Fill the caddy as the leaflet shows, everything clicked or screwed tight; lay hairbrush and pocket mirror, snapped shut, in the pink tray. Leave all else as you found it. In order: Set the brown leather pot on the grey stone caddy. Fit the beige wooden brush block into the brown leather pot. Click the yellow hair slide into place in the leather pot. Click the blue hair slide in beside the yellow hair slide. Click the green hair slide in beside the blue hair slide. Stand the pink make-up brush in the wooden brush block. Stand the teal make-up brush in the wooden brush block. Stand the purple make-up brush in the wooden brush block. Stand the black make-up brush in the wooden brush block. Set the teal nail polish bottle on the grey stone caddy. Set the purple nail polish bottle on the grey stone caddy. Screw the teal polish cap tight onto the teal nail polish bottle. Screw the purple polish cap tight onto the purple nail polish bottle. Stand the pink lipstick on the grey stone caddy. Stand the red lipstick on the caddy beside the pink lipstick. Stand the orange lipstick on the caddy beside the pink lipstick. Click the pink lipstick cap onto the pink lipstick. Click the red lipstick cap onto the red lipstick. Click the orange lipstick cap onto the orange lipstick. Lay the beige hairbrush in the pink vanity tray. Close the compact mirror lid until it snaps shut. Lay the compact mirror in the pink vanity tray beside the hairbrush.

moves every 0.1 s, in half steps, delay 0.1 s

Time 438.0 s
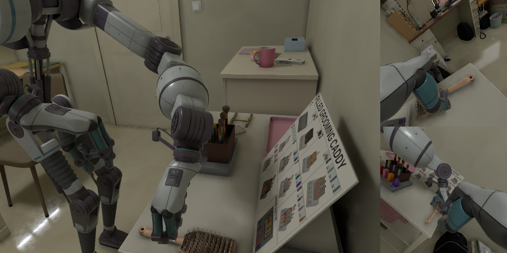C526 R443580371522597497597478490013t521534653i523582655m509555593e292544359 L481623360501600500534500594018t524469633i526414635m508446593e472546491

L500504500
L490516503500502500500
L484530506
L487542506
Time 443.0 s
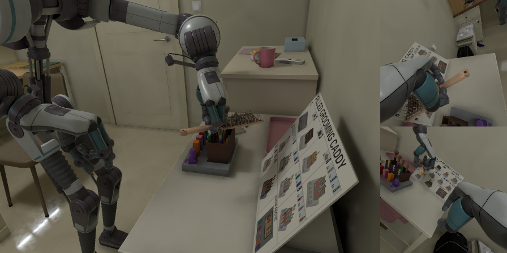C526 R442580371523597498597477490013t521534653i523582655m509555593e292544360 L511584416501600500467500595002t525459633i527428635m509444578e497529555

L577496576500470500500e497492558
L582512572500470500500e494498549
L585522567502472499500
L586530561502474499500
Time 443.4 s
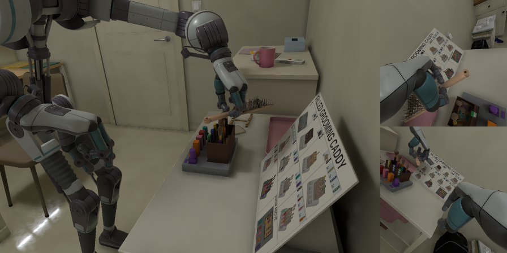C526 R442580371522597498597477490013t521534653i523582655m509555593e292544360 L527583432501600500448500585002t525459633i527428635m509444578e496528568

L585540557502474499500
L584546552502476499500
L585546551502476499500e495510512
L585550551500476497500e495510507
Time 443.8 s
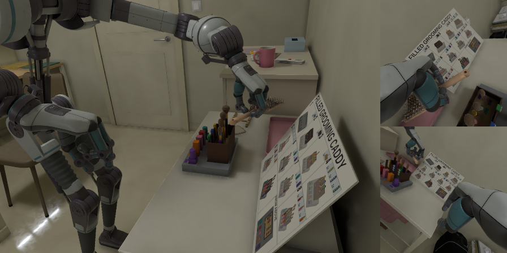C526 R443580371522597498597477490013t521534653i523582655m509555593e292544360 L545591443500600501433499574002t525459633i527428635m509444578e494530573

L585550551500476497500
L584548550500476497500
L584548550502476499500
L584550550502478499500
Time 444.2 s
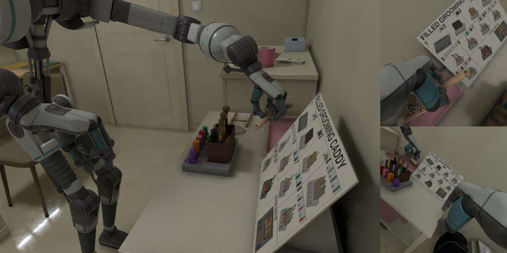C526 R443580371522597497597477490013t521534653i523582655m509555593e292544359 L563601454500600502421499562002t525459633i527428635m509444578e493533574

L585550548500478497500e500512484
L583548548500478497500
L578544546500478497500
L572540541500480497500
